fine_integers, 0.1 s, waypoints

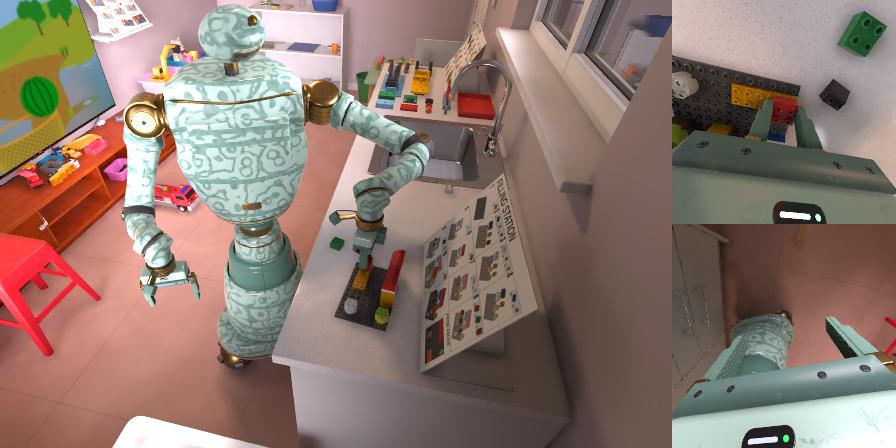R 362 -241 335, 0 0 -100, 0 -100 0, 110. L 453 284 473, 0 0 -100, -86 52 0, 31. Base. Camera 1136 41 1196, -75 17 -64, 22 98 1
36208,-24141,33458,-31415,5,7,11000,45331,28367,47344,-15428,27357,-36,3058,0,0,0

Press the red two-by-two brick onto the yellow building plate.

36237,-24132,33486,-31409,5,2,11000,45278,28500,47322,-15523,27236,-83,2074,-33,46,-1
